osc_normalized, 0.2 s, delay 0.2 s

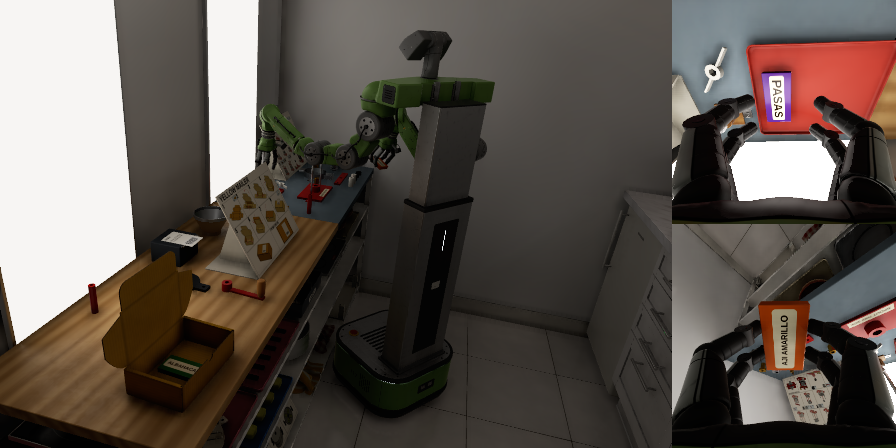R 392 -130 172, 37 0 -93, 0 100 0, 44, tips 18 -29 147, 18 31 146, -18 31 146, -18 -30 147. L 624 352 124, 5 2 -100, -58 81 -2, 65, tips 19 41 147, 18 -41 146, -18 -41 147, -18 41 147. Base. Camera -1323 1453 848, 72 -57 -40, -59 -80 8

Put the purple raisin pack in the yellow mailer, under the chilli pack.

[-0.003, 0.002, 0.001, 0.000, 0.000, 0.000, 0.53, 0.000, 0.000, 0.000, 0.000, 0.000, 0.000, 0.000, 0.005, 0.008, 0.000, 0.007, -0.001, 0.008, -0.003, -0.029, 0.001, 0.000, 0.014, -0.04, 0.000, 0.000, 0.000, 0.000, 0.000, 0.000, 0.000, 0.000, 0.000, 0.000, 0.000, 0.000, 0.000, 0.000, 0.000]
